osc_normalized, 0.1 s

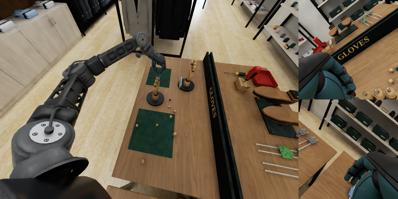R 422 -458 1123, 0 1 -100, 76 -65 0, 56, tips 15 11 124, 24 82 125, 6 82 125, -10 41 66. L 591 472 1017, 4 -4 -100, -70 71 -5, 6, tips 15 -36 125, 24 -57 126, 6 -57 125, -10 -43 56. Base. Head 53 56. Camera 203 57 1521, 34 45 -83, 80 -60 0

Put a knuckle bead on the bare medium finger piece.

[0.000, 0.000, 0.000, 0.000, 0.000, 0.000, -0.16, 0.000, 0.000, 0.000, 0.000, 0.000, 0.000, 0.000, 0.000, 0.000, 0.000, 0.000, 0.000, 0.002, -0.006, -0.030, 0.000, 0.000, 0.000, 1.00, 0.000, 0.000, 0.000, 0.000, 0.000, 0.000, 0.000, 0.000, 0.000, 0.000, 0.000, 0.000, 0.000, 0.000, 0.000, 0.000, 0.000]
